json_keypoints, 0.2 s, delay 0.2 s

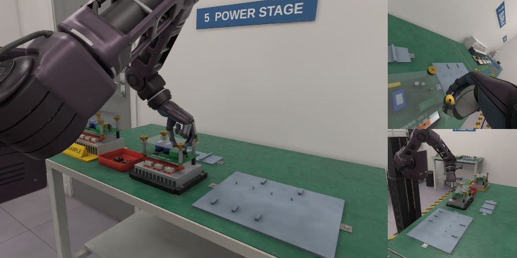R 445 -89 127, 0 0 -100, 53 -85 0, 17, tips 13 23 104, 20 52 105, 4 52 105, -9 36 47, -18 35 43. Base. Camera -59 -476 324, 80 55 -24, 57 -82 2
{"arm": {"points": [444.2, -88.8, 246.7, 434.9, -73.2, 126.6, 454.4, -104.3, 126.7], "thumb": [12.7, 22.9, 104.4], "index": [20.2, 52.0, 105.5], "middle": [4.3, 52.4, 104.7], "ring": [-8.8, 35.5, 47.1], "little": [-18.2, 34.8, 43.0]}, "base": [0.0, 0.0, 0.000]}

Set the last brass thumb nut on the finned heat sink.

{"arm": {"points": [443.7, -89.5, 246.9, 434.5, -85.5, 126.9, 452.9, -93.3, 126.9], "thumb": [14.1, 43.4, 97.7], "index": [18.3, 42.2, 102.1], "middle": [4.8, 43.8, 101.4], "ring": [-8.7, 34.2, 51.4], "little": [-17.9, 33.0, 46.6]}, "base": [-0.1, 0.1, 0.000]}
